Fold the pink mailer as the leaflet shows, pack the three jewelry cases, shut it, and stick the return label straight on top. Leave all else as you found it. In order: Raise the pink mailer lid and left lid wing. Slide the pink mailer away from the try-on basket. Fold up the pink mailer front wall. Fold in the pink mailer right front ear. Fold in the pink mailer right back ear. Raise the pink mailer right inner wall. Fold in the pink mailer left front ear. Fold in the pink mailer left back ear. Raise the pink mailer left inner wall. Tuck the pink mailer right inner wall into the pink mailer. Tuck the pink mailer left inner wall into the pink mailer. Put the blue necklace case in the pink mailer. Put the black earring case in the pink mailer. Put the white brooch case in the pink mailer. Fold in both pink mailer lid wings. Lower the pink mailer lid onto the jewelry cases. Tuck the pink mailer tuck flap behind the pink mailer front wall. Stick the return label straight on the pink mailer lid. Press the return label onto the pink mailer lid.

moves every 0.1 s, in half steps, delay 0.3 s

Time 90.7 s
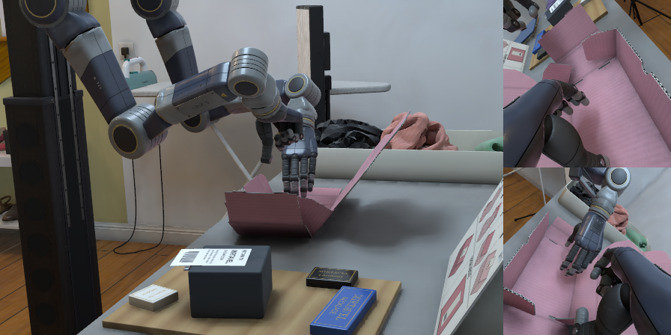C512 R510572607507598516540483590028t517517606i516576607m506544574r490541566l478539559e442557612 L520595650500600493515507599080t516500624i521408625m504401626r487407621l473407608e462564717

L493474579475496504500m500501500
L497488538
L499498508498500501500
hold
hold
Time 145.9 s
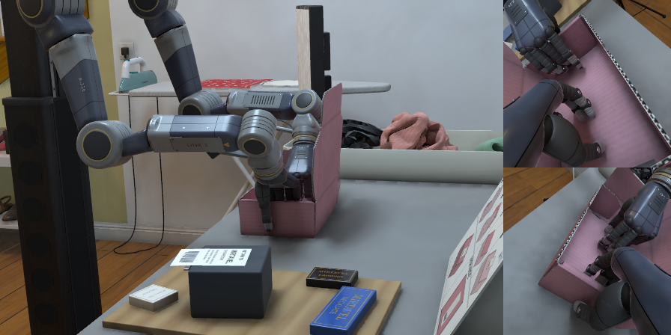C512 R507607613500600500531500595020t516530623i520581628m504549624r488569622l472572609e429561602 L522610650501600501524499597036t516482625i524431625m507429625r490459561l479460555e467562713

R500506503 Lt499497500i500497501
Rm501492496 Lt499496500
R501508502 Lt499493500i500499501m500500501
R500510500t502523492 Lr499499499l500499499
Rm499491495 Lt499494499i500498500
R497510500m499490495 Lt499495499
Lt499496499i500497500m500499500
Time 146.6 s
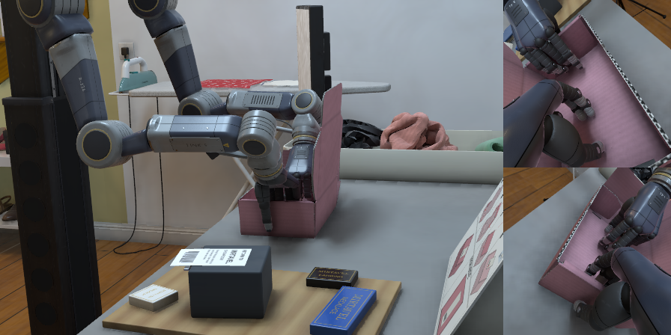C512 R507608612501600500530500595020t516531623i520581628m506549624r488569622l472572609e429561601 L522610650501600501524499597037t516481624i523431625m506429625r490460563l478461557e467562713

R499510498 Lt499496500r500500501
R499510498t502520493 Lt499495500i500498501m500500501
R498510497t502521493i500498500m500486494r500499500l500498500 Lt500491500i500500501m500502500r500500499
R499510496 Lt500491499r500500497l501500498
R498510494
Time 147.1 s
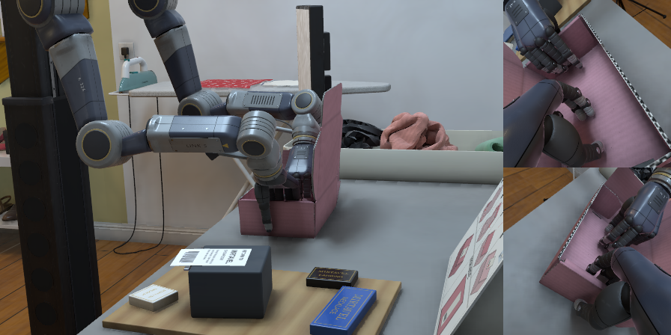C512 R507608612501600500530499595019t516532623i520581628m505551624r488569622l472572609e429561601 L522610650501600501525499597037t516481624i523430624m506428625r490459563l478460556e467562713

R497510492m500484492r500499500l500499500 Lt499494499i500499500m500499500r500499498
Lt499495499
R495510491 Lt499496500r500500501l500500501
R497510490 Li500499500
R499510488 Lr500501502
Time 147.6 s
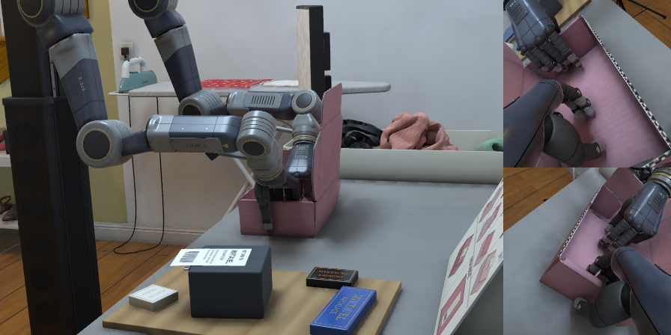C512 R507608612501600501530499595017t516533623i520580628m503552625r488568622l472570609e429561601 L522610650501600500524500597036t516480624i523429625m506429625r490458560l479460554e467562713

Lt500496500r500500501
R499510488t503518494m503484492
Lt500495500i500500501
Rt502517494i500500499m503482490 Lr500500499
Rt501516494m502480489
R497508487
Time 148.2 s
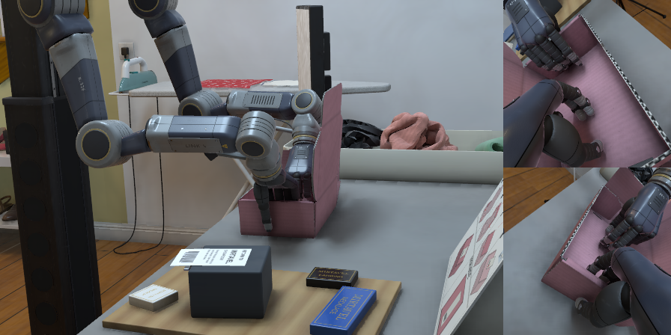C512 R506608611501600501529499596016t515535623i520580628m503554626r488568622l472570609e429561601 L522610650501600501524499597036t516480624i523429624m506429625r490459562l478460555e467562713

R496504482m502481490 Lt499496499i500499500
Li500499500r500500501l501500501
Lt499499500m500499500
Rt501515494m502478487 Lr500500502l500501501
Lt500497500i500502500m500501500r500500501
Rm502479488 Lt500496500i500503500r500500499l500500499
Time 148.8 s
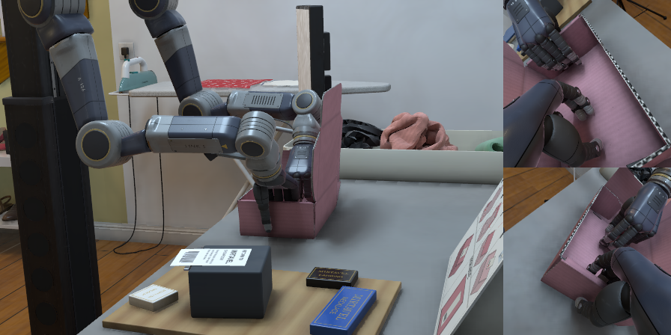C512 R506607610501600501530499596016t516535623i520580627m504554626r488568622l472570609e428561601 L522610650500600500525500597035t516478624i523427625m506429625r490459562l479460556e467562713

Rm502479488 Lr500500498
R498504491 Lt500497500i500503500
R497500490 Lt500499500i500502500m500499500
R497498490
Rm502478487 Lt499501500r500500501l501500501
hold
Lr500500502
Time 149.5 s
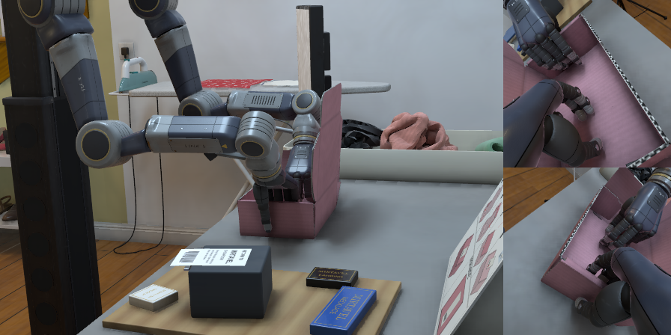C512 R506607610501600501530499596017t515535623i520580627m504553626r488568622l472570609e428561601 L522610650501600500524500597034t516477624i523426625m506429625r490459561l478460555e467562713

Lt500500501l500500501
Rm502478486 Lt500499500i500503500m500501500r499500500
Lr500500498l500500499
R499500493
R500506497 Lt500500501m500499500
R501510502
R500510500 Li500502500r500500501
Lt500502500l500500501
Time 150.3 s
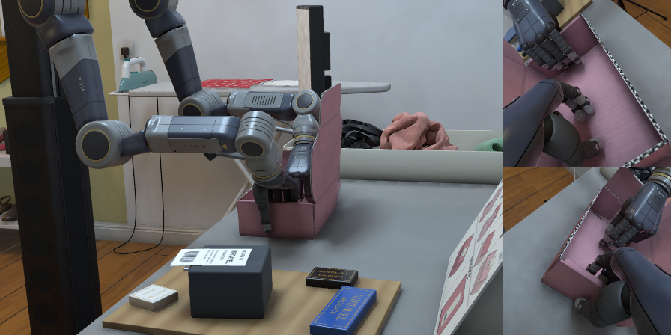C512 R506608610500600501530499595017t516534623i520580627m504552625r488568622l472570609e428561601 L522610649500600499524501597033t516476623i523426625m506429625r490459561l479460556e466562713

hold
R499510498 Lr500500501l500500501
hold
Lt500498500i500503500m500501500
R499508496 Lt500496500i500504500m500502500r500499498l501500498
R498502494 Lr500500497
R497498490 Lr500500497l501499498
R497498490e495498491 Lt500498500i500504500r499499498l500499498
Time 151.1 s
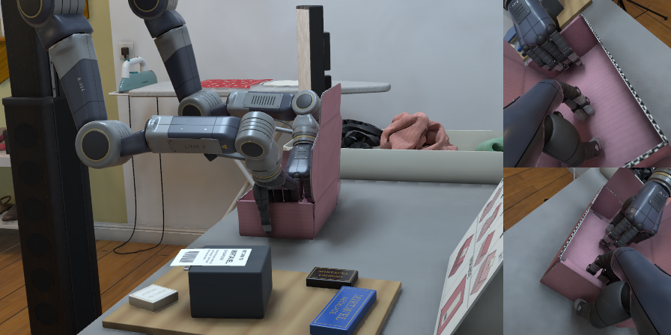C512 R506608610501600501530499595018t516533623i520580627m504551624r488568622l472570609e428561601 L522610649501600499524501597034t515476623i523426625m506428625r490459563l478460557e467562713

R498498491 Lt500500501i500503500m500499500l500500499
R498498491t501516495 Lt499501501m500498500r500500501l500500501
Li500503500r500501502l500501502
Lt499503500r500501503l500501502
Rm502478486 Ll501501502
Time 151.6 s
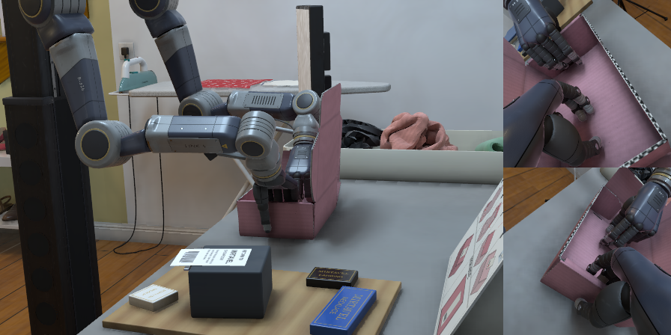C512 R506607610500600501530499596017t516534623i520580627m504552625r488568622l472570609e428561600 L522610650500600499524501597032t516475624i524425625m506430625r490458559l479460554e467562713

R499500493 Li500502500r500500502l501500502
R499506493498506501500 Lt500503501r500500502
R499512493 Lt500502501
R499516493499506498500 Li500502500
R498522491m502480487 Lt500502501r500500499
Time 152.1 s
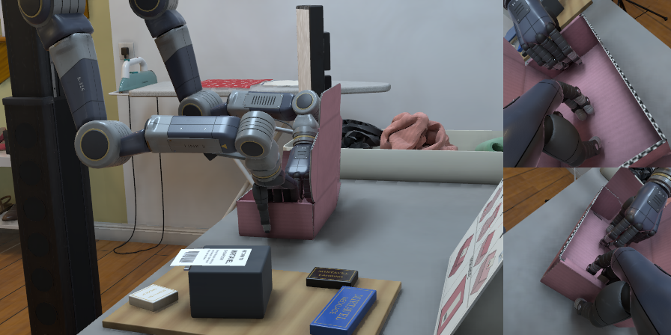C512 R506607609500600501530499595017t516534623i520580627m504552625r488568622l472570609e428561600 L522610649500600499524501597033t515475623i524426625m506428625r490459563l479461557e466562713

R498524491m502481488
R498524491t502523490m501489496
R498524491 Lt500503501
hold
Lt500503501
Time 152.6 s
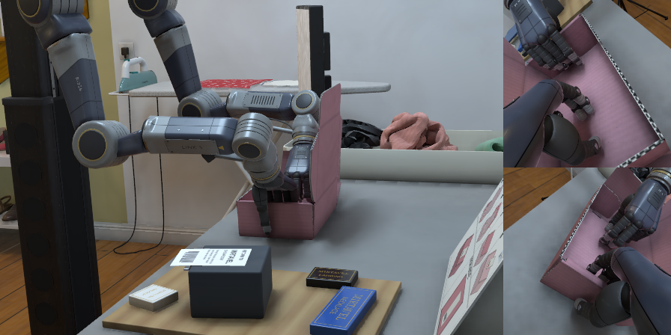C512 R506608609502600501532499595017t516534623i520580627m504552624r488568622l472570609e427561600 L522610650501600499524501597032t515474623i523425625m506428625r490459563l479460557e467562713

Lt500503501r500500501
Rt501514495m501489496
R500516500t500505499m500495499 Lt500504501l500500501
R500514500t500499500i500501500m500501500r500501500l500501500 Lm500499501r500500501
R498510501t500498500i500503500m500501499r500503500l500503500
R498506501t500497500i500504500m500503500r500504500l500504500
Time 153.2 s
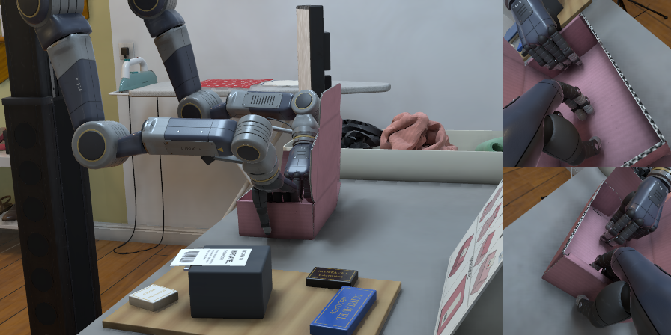C512 R506609608502600501532499595015t516538621i520580627m504557627r488568622l472570609e427561600 L522610649501600499524500597033t515475624i523426625m506428625r490459564l479460557e467562713

R500502500500500503500t500497500i500505500m500505500r500505500l500505500
R500494500t500489501i500502499m500511499l500504500
R498468501t499489502i500497499m500519500r500501500l500501500
R498440501t499491502i500494499m500513499
R497428502504504499500i500493499m500504499
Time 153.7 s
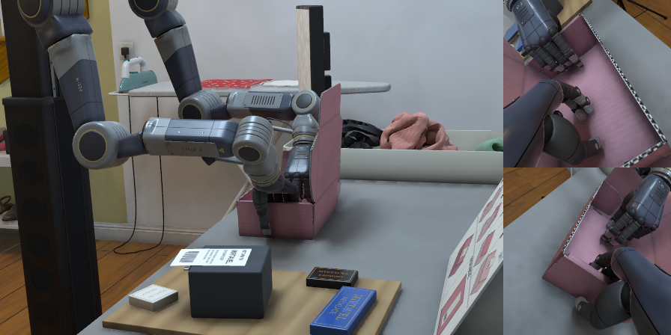C512 R506609608500600501532499595024t516533622i520584627m504561626r488573622l472575609e428561600 L522610649501600500525500597033t515475624i524426625m507428625r490459565l479460558e467562713

R491428505510506497500t500498501i501493500
R485436507516508495500t500499500i501494500m500498500
R484450505519510492500t500499500i500496500 Li500501500
R490472503
R496492501504502499500
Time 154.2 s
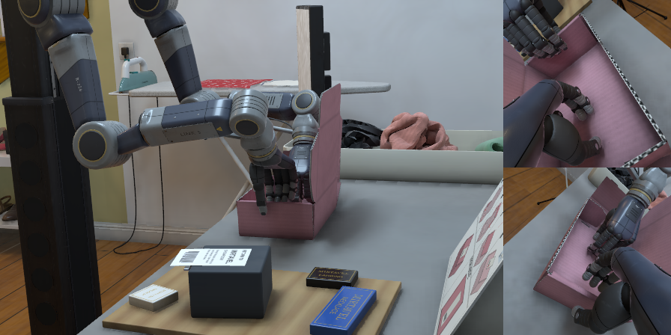C512 R504593609502600505535494593037t515522624i521575625m504574625r488573622l472575609e426561600 L522610649501600500525500597033t515475624i524426625m507428625r490459565l479460558e466562713

hold
hold
R501500502
hold
R501498504
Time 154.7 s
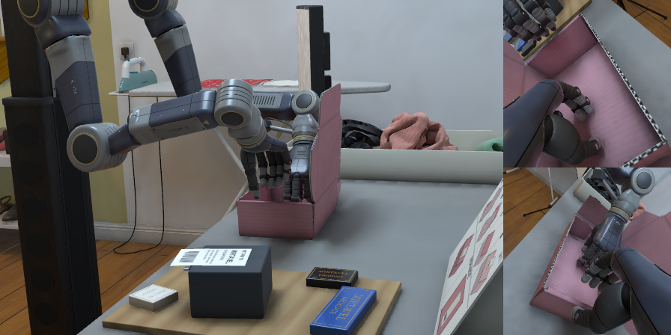C512 R503588610506599513539486591036t515521624i521573625m504573625r488573622l472575609e424562601 L522610649501600500525500597033t515475624i524426625m506428625r490459565l479460558e466562713

hold
hold
R501500502
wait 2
Rt500499501i500502501
Rt500492502i501510502m500505501r500495498l501499500
Rt500480502i502518502m501516502r500480486l503485496
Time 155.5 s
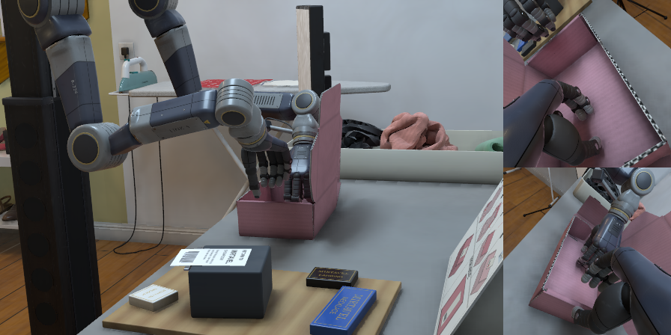C512 R503587610506599513539486591036t515521624i521573625m504573625r488573622l472575609e425562601 L522610649501600500525500597033t515475624i524426625m506428625r490459565l479460558e466562713

Rt500475500i502526499m502526501r502469467l506468480
Rt500476497i502522497m502526499r502474454l506468462
Ri501513497m501517498r502490462l505483459
Rr501498483l502496474
Rr500500497l500500488
Rr500500498
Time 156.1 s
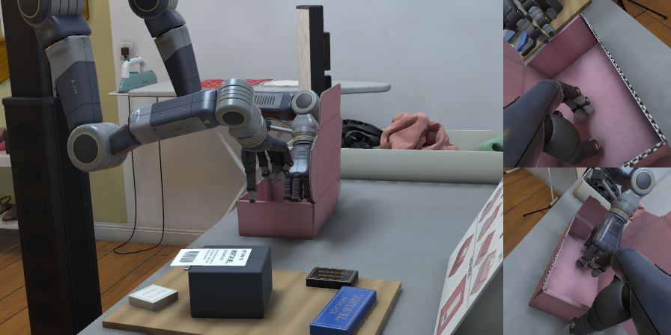C512 R503587610506599513539486591089t515495625i523601626m506599627r490541587l478543588e425562601 L522610649501600500525500597033t515475624i524426625m506428625r490459565l479460558e466562713

R501502502t500512501i500492501m500492500r500501496l499500498
R500506500502500499500t500516501i500488501m500488500l500500499
R500510500504500499500t500514501i500487500m500488500
R499512498506500498500t500512500i500489500m500488500
R499512498t500513500i500489500m500488500
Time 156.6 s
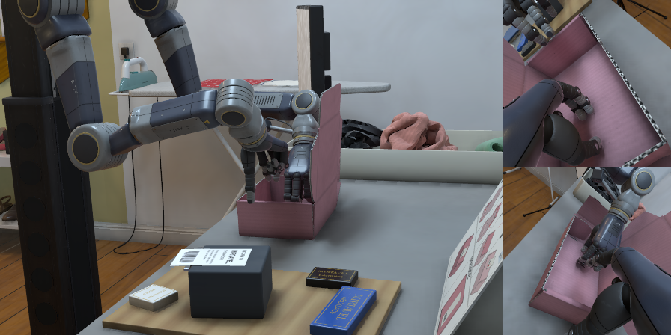C512 R503588610506599513539486591090t515495624i523600626m506601625r490540567l479539560e425562601 L522610649501600500525500597033t515475624i524426625m506428625r490459565l479460558e466562713

R498512501503500498500t500513500i500488500m500488500
R498510501504500499500t500511500i500489500m500488500
R500510500504500499500t500509500i500488500m500488500
R500510500503502498500t500509500i500488500m500488500
R500512500503502498500t500503500i500495500m500495500
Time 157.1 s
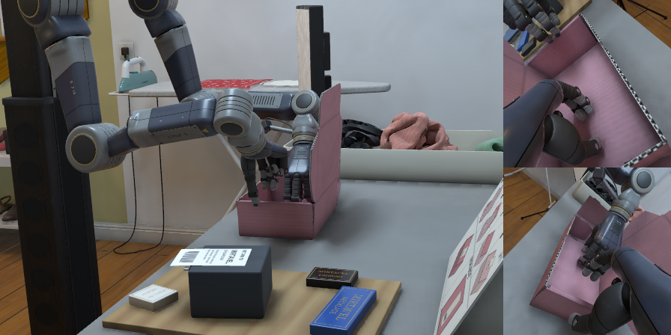C512 R503591610507598517538482591053t515514625i523582626m506583626r490540566l479539560e424562602 L522610649501600500525500597033t515475624i524426625m506428625r490459565l479460558e466562713

R500512500504500499500t501507498i500496499m500496498r500500499l500500499
R500512500504500499500t500502500i500496500m500496500r499500500l500501500
R500512500503500498500t500505499i500497499m500497499
R499512498503500498500t501514496i499492498m500493498r500500498l500500498
R499512498504500499500t500501500i500499500m500499500r501500500l500499500
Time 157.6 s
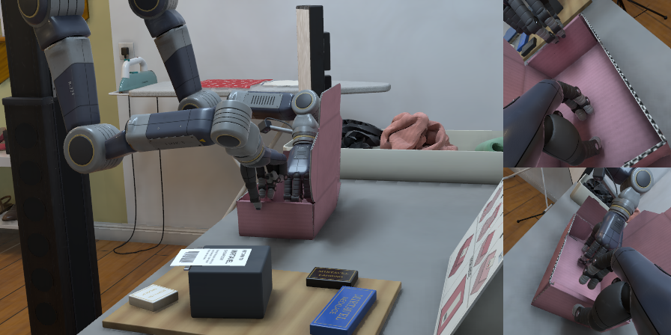C512 R503594610509597521539477589026t515527624i523568625m506568624r490540566l479539559e423563602 L522610649501600500525500597033t515475624i524426625m506428625r490459565l479460558e466562713

R500514500504500499500t501507498i500496499m500496499r500500498l500500499
R501514502503500498500t501513496i499493498m500494498r500500497l501501497
R500512503503500498500m500493498l501501497
R500512503t499491503i501506502m500504502r500500502l500500502
R500516503503500500500t499489504i501508503m500505503r500500502l500500502
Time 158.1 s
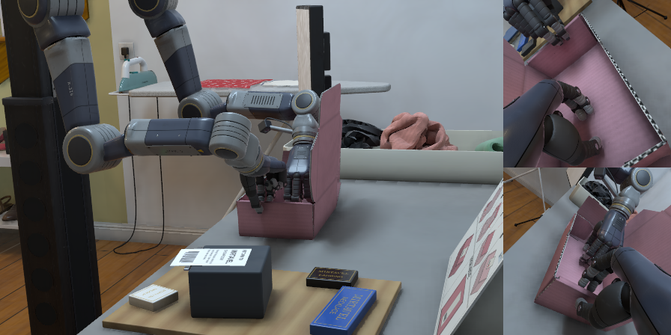C512 R503597609510596525538473589014t516533623i523562624m506563624r490540565l478539559e422563602 L522610649501600500525500597033t515475624i524426625m506428625r490459565l479460558e466562713

R500518503504498499500t499488503i501507502m501506502r500500502l500500502
R501512502t500496501i500502501m500502501r500500501l500500501
R500508500502500499500t500501500i500499500
Rr500500501
Rt500502499m500499499
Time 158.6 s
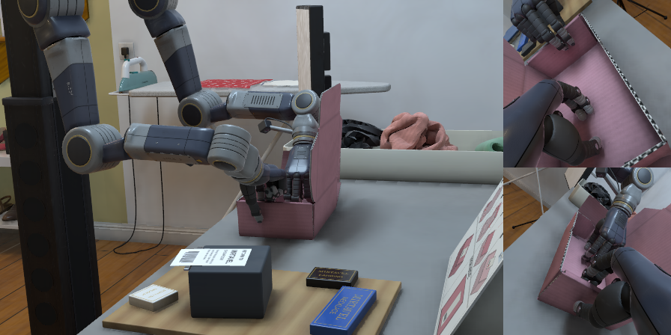C512 R503601609512595528537470588022t515528625i524566626m506565626r490540565l479540558e422563602 L522610649501600500525500597033t515475624i524426625m506428625r490459565l479460558e467562713

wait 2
R500502503t500504500i500493499m500496500
R500504503
R501506502t500504500i500494499m500496500
R501508502t500504500i500496500m500495500
R501510502497500502500t500502500i500496500
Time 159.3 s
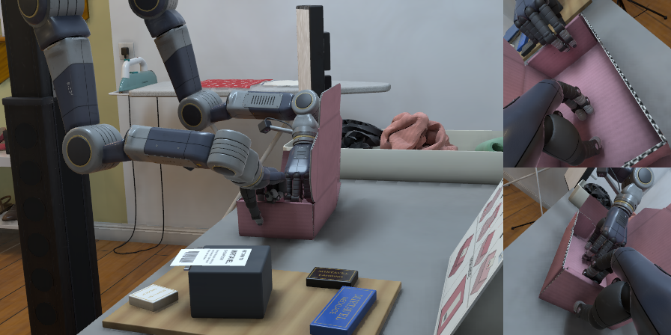C512 R503602609512595528537469587018t515530624i524563626m506564625r490540566l478539559e422563602 L522610649501600500525500597033t515475624i524426625m506428625r490459565l479460558e466562713

R500516503492500503500t500499500i500496500m500495500
R500522503488500507500t500505498i499498499m500498499
R501528504485500510500t501517494i498494497m500494496r500500499l501500498
R499532506483500511500t503526490i497489495m499489494r500501498
R499536506483500514500t503528488i498487495m499488494r500501498l501500497
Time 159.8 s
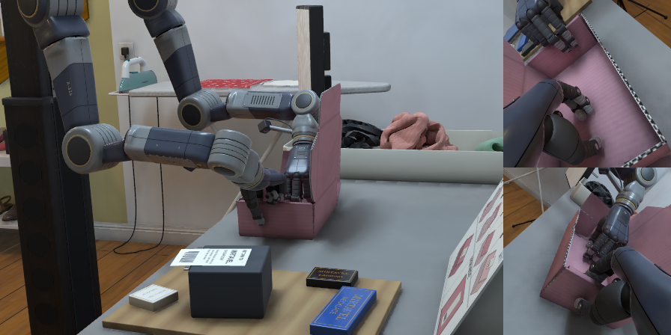C512 R503603609513596526537471588008t515533625i524556626m506558626r490540565l478539559e422563602 L522610649501600499524500597033t515475624i523426625m506428625r490459565l479460558e467562713

R499536506482500516500i498488495r500501498
R499538506484502515500r500501498l501500498
R498538504490502513500r499500498l500501498
Rl500500498
Rl500500498
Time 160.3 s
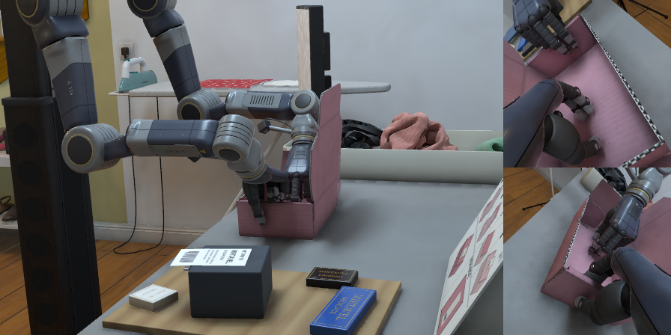C512 R503603609509599511538487591004t516536624i524554625m506556624r490543558l479540556e422563603 L522610649501600499524500597033t515475624i523426625m506428625r490459565l479460558e467562713

hold
R496536501t502521492i498492497m500492497 Lr500500501
R496530501502500506500t501507498i499497499m500497499r500500501 Lt500506501i500500501m500498500l500500501
R496526501t500499500i500501500m500501500l500500501 Lt500508501i500497501m500496500
R494520499t500498500i500502500m499502500 Lt500510501i500496500m500494500
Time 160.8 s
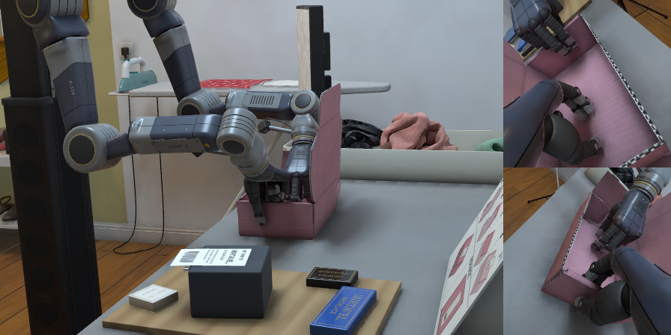C512 R503603610506600506539492592004t516535624i523554624m506555623r489543555l478540553e423563603 L522610649501600499524500597033t515475624i523426625m506428625r490459565l479460558e467562713

R494512499504502505500t500498500i500503500m500504500r500500501 Lt501510501i501495500
R494508499t500497500i500504500m500504500 Lt501512501i501494500m500496500
R494500499t500488500i501514501m500513501r500500504l501500502 L497514505t501515501i501494501
R494480499502500503500i501515501m500513501r500498506l500500503 L495484504t500517501i500493501m500496501
R497460500m500510501r500497510l500500503 L497448502t500516501
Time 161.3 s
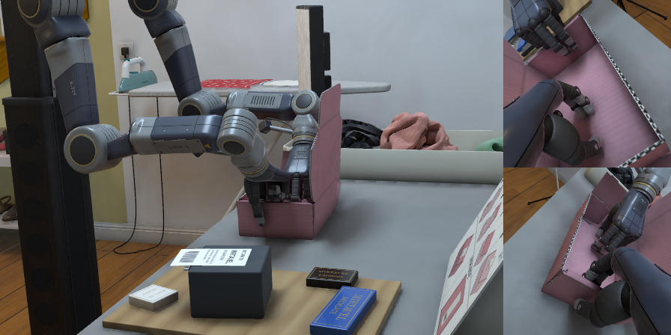C512 R503603610505600507539491592010t516532624i523556624m506559624r490544556l478540554e422563603 L522610650501600499525500597035t515475623i524426624m506424625r490459566l478461559e467562713

R497446500i500505500r500499504l500500502 L499418498t500502500i500498500m500500501
R496446501502500499500r500500502l501500502 L497410500500502500500t500495500i500502500m500502500
R498448501r500499501 L497412500
R502452503r500499501 L500416503498502501500i500502500
R517468515497496502500r500499501l500500501 L500428526490500503500t500498500
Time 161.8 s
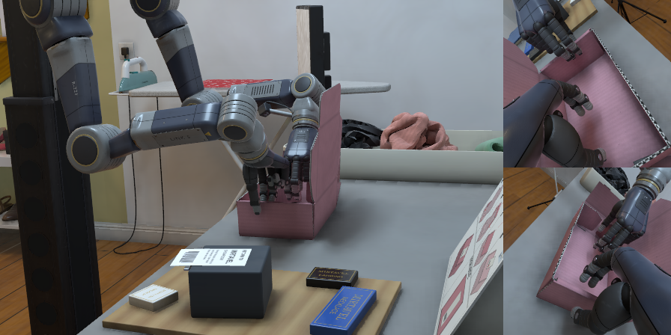C512 R503595610504600509539491592037t515521624i524572625m506573625r490541564l478540557e423563602 L522598650500600500525500597055t515490624i524419625m506420626r490459566l478461559e467562713

R534488527491492505500r500500501 L501442553482498504500
R540500538488490504500 L502464574477496506500
R535508538488492504500 L504480586473494508500
R525518539 L502488590472494509500
R518528536497498500500 L502490590472496507500
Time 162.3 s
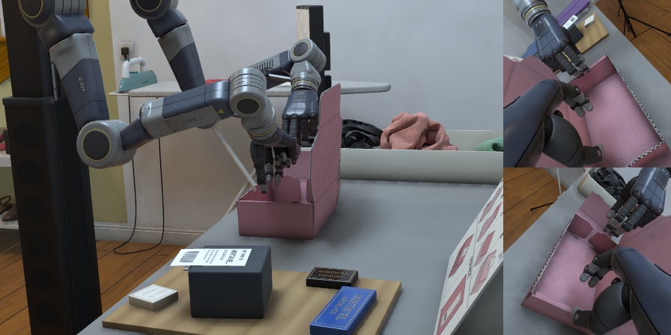C512 R508586613502600505536495593037t515520624i524573625m506573625r490540566l478540559e429560600 L522578656499600491525509596048t515485624i524421625m506422625r490459566l478461559e470561714

R511540530 L505496588477496506500
R504546522 L511500585479498506500
R501550512 L515508584484500505500
R499550506 L520514581490500503500e521490530
R498550501 L520528574e519490534
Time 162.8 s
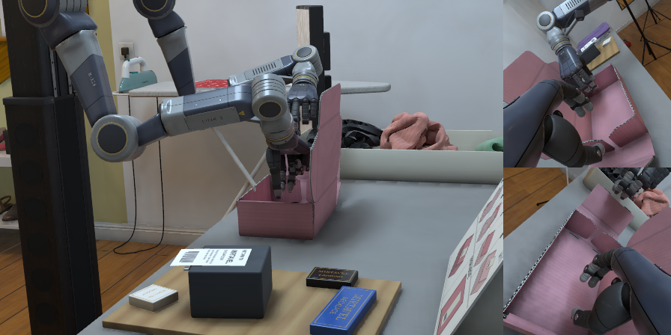C512 R514594622500600500532500595037t515520624i524573625m506573625r490541566l478540559e435558601 L523575680494594466519534592048t515485624i524421625m506422625r490459566l478461559e465563719

R498550501 L517544560e513492530
R497540500 L507562532507500499500e502498516
R497528500 L501572504513500497500
R497524500 L492552483513500497500
R497522500 L488524469
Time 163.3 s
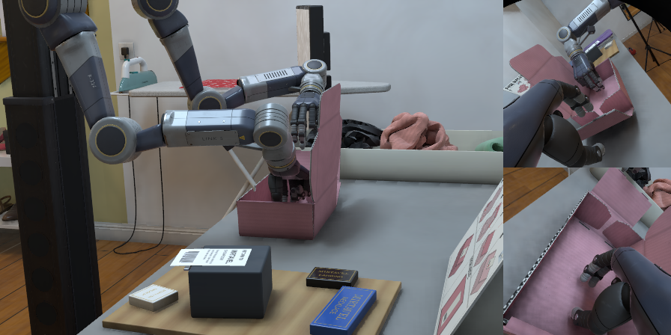C512 R514607624500600500532500595037t515520624i524573625m506573625r490541566l478540559e433560603 L528583699492591460518541589048t515485624i524421625m506422625r490459566l478461559e469561726

R494522499t499501500 L483500452
Rt499500500 L482488438497500500500
Rt499505500i500498500m500498500r500500499 L480482432
Rt499509499i499496500m500496499r500500497l501500498 L480482432496500501500
Rt500511499i499495500m500495499 L479486435496500501500
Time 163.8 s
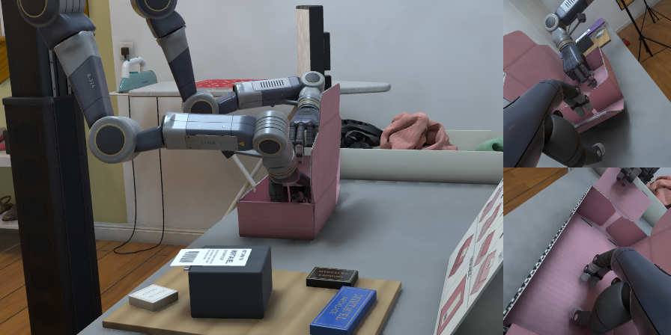C512 R514610624501600500533500595038t516520624i524573625m506573625r490541566l478540559e433559603 L526592692493594466519535592048t515485624i524422625m506422625r490459566l478461559e465562725

R494522499m500497499r500500497l501501497 L481490436496498501500
Rt499509499i500496499m500499500r500500497 L482494441494498502500
Rt499507500i500497500m500502501l501500498 L484500447493500501500
Rt499505500i500498500m500503501r500500497l500500498 L486508453t500498500
Rt499503500r500501498 L488514461496500501500t500496500r500501501
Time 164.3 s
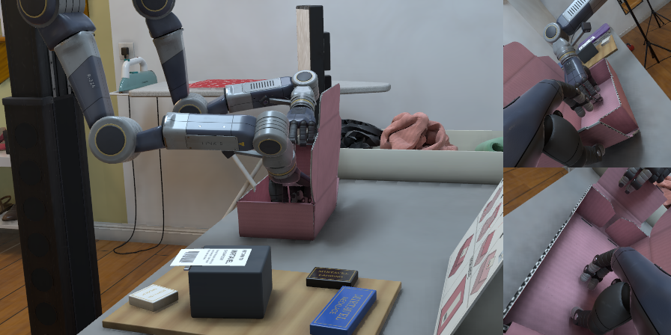C512 R514610624501600500533499595034t516521624i524573625m506568624r490541562l479540556e434559603 L520588672492592462518539590050t515486624i524422625m506422625r490459565l478461559e459565720

R496522501501500502500t499502500i500501500m500502500r500501500 L491514476t500494500r500501502
Rr500500502l500500501 Lt500493500r500500503l501501501
Rt499502500m500501500l501499502 Lt500493500r500501504
Rt499501500r500500502l501499503 Lt500494500
Rr500500502 Lr500501505
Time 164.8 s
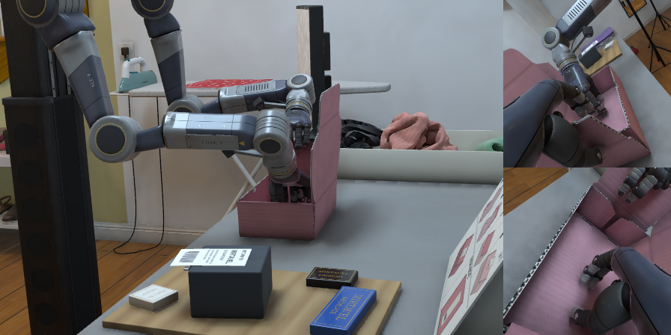C512 R514610624500600500533500594035t516521624i524571625m506571625r490541560l478540554e434559603 L518588665494591460518541589051t515488624i524422625m506422625r490459562l478460559e457565719

Rr500500502
Rl500500501 Lt500502500r500501506l501501501
Rt499502500 L501516492t500496500i500505500m500505500r500500505
Rt499503500 L508528481504500502500r500500504
Rr500500499l500500499 L510540477514500502500i500505500m500505500
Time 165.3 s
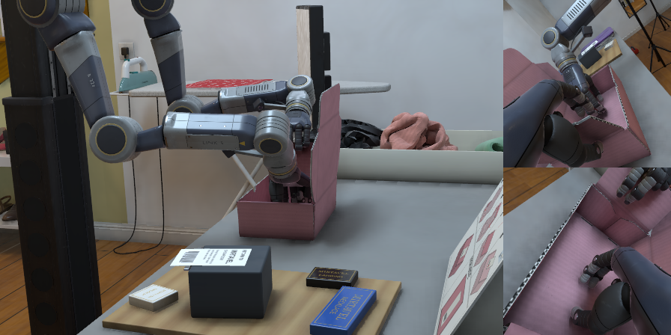C512 R515610624500600500533500594035t516521624i524571625m506571625r490541564l479539557e434559603 L518589664494591459518541589045t515482624i524422625m506422625r490460562l479461559e456565719

L506548482522500503500t500501500i500505500m500505500l499500501
L503550488527500502500i500505500m500505500
Rr500500499 L501552492528502503500i500505500m500505500
L499554493528502506500i500505500m500505500
L502554496526502510500i500505500m500505500
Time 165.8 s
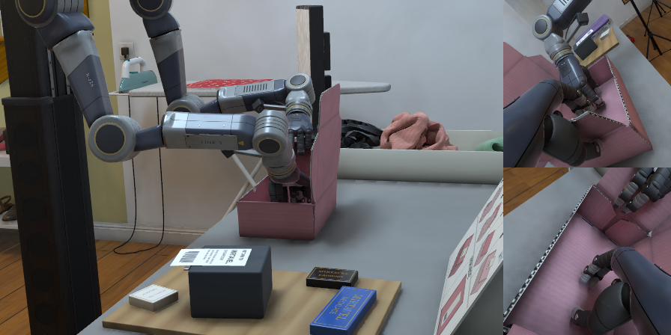C512 R514610624501600499533500594035t515521624i523570625m506572625r490541563l478539557e434559603 L519592662500596471518528594036t515481624i524430625m506430625r490459565l480460552e457565718

L503556500518500514500i500505500m500505500r501501501
L504556505507500515500i500505500m500505500
Rt501501500 L505556509498500520500i500505500m500505500
Rr500500501 L504556512492500522500i500505500m500505500
L504556512487500523500i500505500m500505500l498502510
